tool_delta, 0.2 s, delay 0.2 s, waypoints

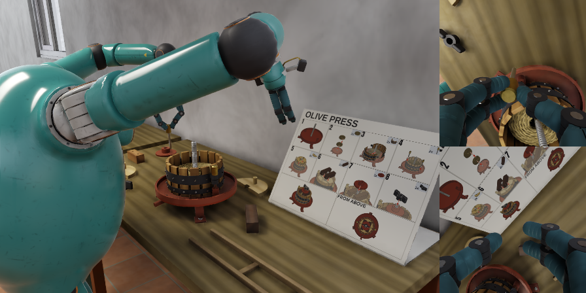R 166 215 949, 34 91 21, -12 26 -96, 22, tips 0 -20 145, 12 19 147, -12 18 146. L -185 308 1258, -3 100 -1, 98 4 19, 6, tips 0 11 145, 12 -11 146, -12 -13 146. Base. Camera 1338, -1 30 95, 100 3 0

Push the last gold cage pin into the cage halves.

R500500501500500500501t500500500i500500500m500500500 L449521501501499480494t500483491i500513494m500515494 B500500500
